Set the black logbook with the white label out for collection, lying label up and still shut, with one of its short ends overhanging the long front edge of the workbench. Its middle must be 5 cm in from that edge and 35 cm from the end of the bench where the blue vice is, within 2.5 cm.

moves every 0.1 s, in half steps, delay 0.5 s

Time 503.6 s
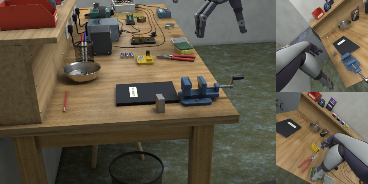C525 R556565612500600500400500494106t516488636i528615637m506616638r482616634 L558564491499600500600501506106t517512636i528385637m505384638r482384634

hold
L494502502
L486506505498502500500
L470512508496504500500
L449520513496506502500
L431528519494510502500
L417536524492512504500
L409542525492512504500
L409544525492512504500
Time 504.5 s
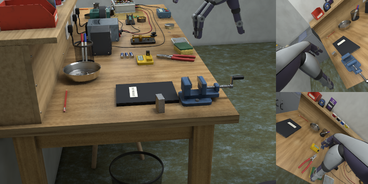C525 R556565612500600500400500494106t516488636i528615637m505616638r482616634 L556565492499600499600501505106t517512636i528385637m505384638r482384634

L409546523490512503500
L411550524490512503500
L411554524492512504500
L413556524492512504500
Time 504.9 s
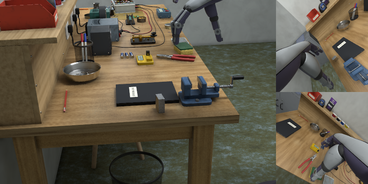C525 R556565612500600500400500494106t516488636i528615637m505616638r482616634 L540572496498600494600502497106t517512636i528385637m506384638r482384634

L419560522490512503500
L421568520490512505500
L427572518492512506500
L433576519492512504500
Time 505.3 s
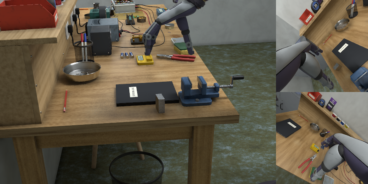C525 R556565612500600500400500494106t516488636i528615637m506616638r482616634 L523581500496599488599503489106t517512636i528385637m506384638r482384634

L443578515492512504500
L455578512492512504500
L468572506492510504500
L478558505494506504500
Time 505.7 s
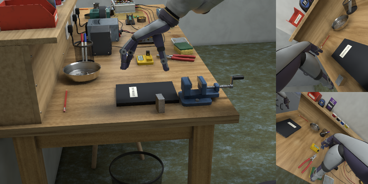C525 R556565612500600500400500494106t516488636i528615637m505616638r482616634 L503596506492598481598504479106t517512636i528385637m505384638r482384634

L488542501498504502500
L494526502500504502500
L498514500
L500504500
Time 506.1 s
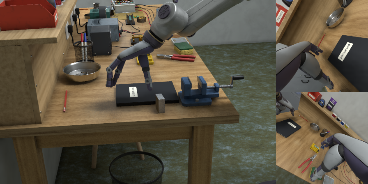C525 R556565612500600500400500494106t516488636i528615637m505616638r482616634 L493611509489597476596503471106t517512636i528385637m505384638r482384634

L500500500500500500500
L500500500
hold
L498508500
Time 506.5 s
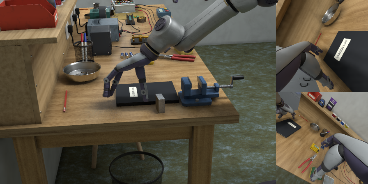C525 R556565612500600500400500494106t516488636i528615637m505616638r482616634 L489621509487596474594504467106t517512636i528385637m505384638r482384634

L498518500498500500500
L496526500
L496526500
L496524500
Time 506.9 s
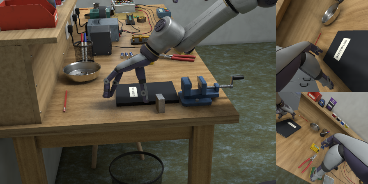C525 R556565612500600500400500494106t516488636i528615637m505616638r482616634 L489621509487596474594504467106t517512636i528385637m505384638r482384634

L498518500
L504516504
L510512508
L511510517
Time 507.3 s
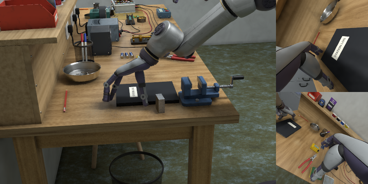C525 R556565612500600500400500494106t516488636i528615637m506616638r482616634 L489626509487595473594504467106t517512636i528385637m506384638r482384634

L511508525t504500500
L508508532
L504508538t505499501i500502501
L500508550t505498501
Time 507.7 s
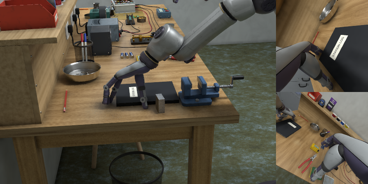C525 R556565612500600500400500494106t516488636i528615637m505616638r482616634 L489627510486595473594504467106t514513635i528384637m506384638r482384634

L499508562
L504508576t506497502
L514508587
L532508584t507496502
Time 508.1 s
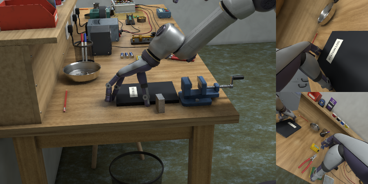C525 R556565612500600500400500494106t516488636i528615637m505616638r482616634 L490627515486595473594504467106t514514635i529384637m506384638r482384634

L554508575500502498500
L571506564500504498500t507497501i500502501
L580508552500504498500
L586508542
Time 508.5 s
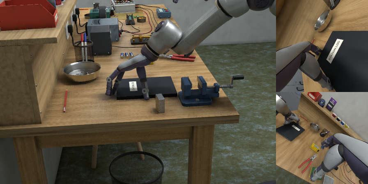C525 R556565612500600500400500494106t516488636i528615637m505616638r482616634 L490627528486595473594505467106t514514635i528385637m506384638r482384634

L590508537500504498500i500503501
L592508535t506500500
L593506531502504498500t507501500i500504501
L589506528502504498500t507502500
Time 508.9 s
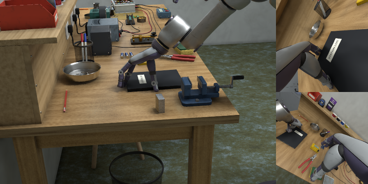C525 R556565612500600500400500494106t516488636i528615637m505616638r482616634 L502627543486595473594504465106t517512636i529384637m505384638r482384634

L583506526
L575506524t503501500
L565506519t502501500
L553506515t501501500
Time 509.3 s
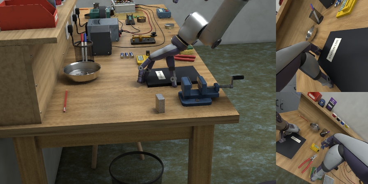C525 R556565612500600500400500494106t516488636i528615637m506616638r482616634 L518627550485595473593504464106t517510636i528385637m505384638r482384634

L543506512t501501500
L532504508
L522504505t501500500
L512506503t501500500
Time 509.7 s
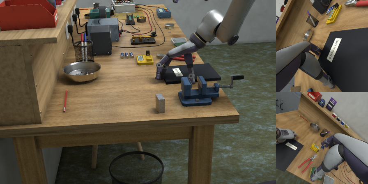C525 R556565612500600500400500494106t516488636i528615637m506616638r482616634 L536627556485595474592504462106t520512636i528386637m505384638r482384634

Lt500501500
hold
Li500503501
L504504500t501500500i500504501
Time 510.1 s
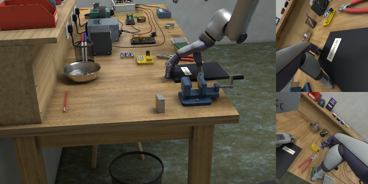C525 R556565612500600500400500494106t516488636i528615637m505616638r482616634 L543627558485596474592504462106t519513636i528386637m506384638r482384634

L502502498t500499500i499505501
L498496492i499506501
L495480488t501500500i499506501
L493460486t499500500i499505501
L497438490i500499500
L504420494i501494499
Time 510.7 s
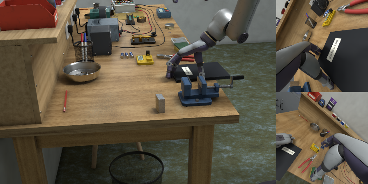C525 R556565612500600500400500494106t516488636i528615637m506616638r482616634 L545627558485596475593504462106t517513635i528387637m505384638r482384634

L516412499i501493499
L524408501
L528420503498502500500i500498500
L528434501
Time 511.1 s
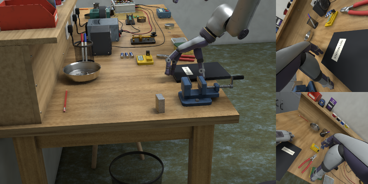C525 R556565612500600500400500494106t516488636i528615637m506616638r482616634 L544621556486596474592504462106t517512636i528393639m505384638r482384634

L522454499
L516470501
L508486500
hold
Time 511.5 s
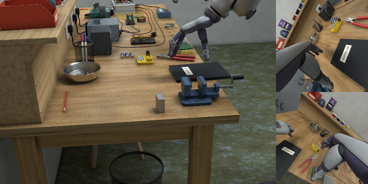C525 R556565612500600500400500494106t516488636i528615637m506616638r482616634 L547602555485596475592504462106t516512636i528386637m506384638r482384634

hold
hold
hold
hold
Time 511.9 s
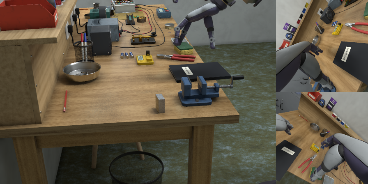C525 R556565612500600500400500494106t516488636i528615637m506616638r482616634 L552593556485595474592504461106t516512636i528385637m506384638r482384634

hold
hold
hold
hold
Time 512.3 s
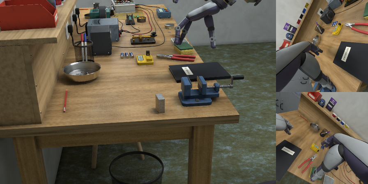C525 R556565612500600500400500494106t516488636i528615637m506616638r482616634 L552593555485595474592504461106t516512636i528385637m505384638r482384634

hold
hold
hold
hold
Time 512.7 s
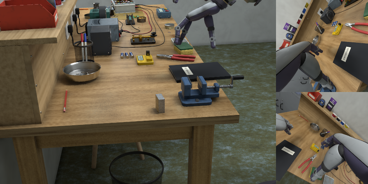C525 R556565612500600500400500494106t516488636i528615637m506616638r482616634 L552593555485595474592504461106t516512636i528385637m506384638r482384634

done
